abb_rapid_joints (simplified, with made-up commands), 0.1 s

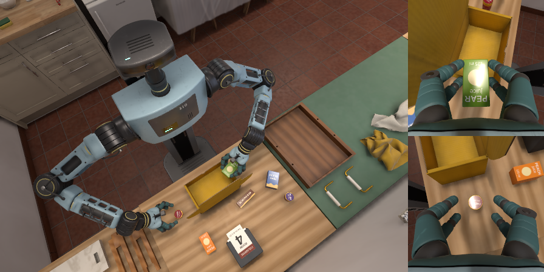R joints -26 78 -2 123 93 -50 35, 356 -245 111, 15 54 -83, 96 -27 0, 60, tips 19 -38 131, 19 38 131, -19 38 131, -19 -38 131. L joints 6 56 -31 133 69 -64 62, 342 96 145, 11 -61 -78, -97 -22 4, 40, tips 19 28 131, 19 -28 131, -19 -30 131, -19 30 131. Torso joints 751. Base. Camera 534 -78 1104, -39 16 -91, 55 83 -8
T_ROB_R: MoveAbsJ [-26.2,78.1,-1.7,122.9,93.2,-49.6,35.5], v10, fine, tool0;
T_ROB_R: g_MoveTo 59.6;
T_ROB_R: Set_thumb [18.6,-38.0,131.0];
T_ROB_R: Set_index [18.6,37.8,131.2];
T_ROB_R: Set_middle [-18.6,37.7,131.1];
T_ROB_R: Set_ring [-18.6,-37.7,131.2];
T_ROB_L: MoveAbsJ [5.6,55.9,-30.8,132.8,69.5,-64.0,61.6], v10, fine, tool0;
T_ROB_L: g_MoveTo 39.5;
T_ROB_L: Set_thumb [18.6,28.0,131.1];
T_ROB_L: Set_index [18.6,-27.8,130.9];
T_ROB_L: Set_middle [-18.6,-29.8,131.3];
T_ROB_L: Set_ring [-18.6,29.7,131.3];
Set_torso [750.5];
Set_base [0.0,0.0,0.0];

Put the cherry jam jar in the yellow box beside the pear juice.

T_ROB_R: MoveAbsJ [-26.3,78.1,-1.6,122.9,93.3,-49.5,35.4], v10, fine, tool0;
T_ROB_R: g_MoveTo 60.4;
T_ROB_R: Set_thumb [18.6,-38.2,131.0];
T_ROB_R: Set_index [18.6,38.4,131.2];
T_ROB_R: Set_middle [-18.6,38.5,131.2];
T_ROB_R: Set_ring [-18.6,-38.1,131.2];
T_ROB_L: MoveAbsJ [12.8,42.4,-41.5,130.7,54.1,-70.0,71.0], v600, fine, tool0;
T_ROB_L: g_MoveTo 39.7;
T_ROB_L: Set_thumb [18.6,28.1,130.8];
T_ROB_L: Set_index [18.6,-28.1,130.9];
T_ROB_L: Set_middle [-18.6,-17.4,128.8];
T_ROB_L: Set_ring [-18.6,17.7,128.3];
Set_base [-0.2,0.1,0.0];
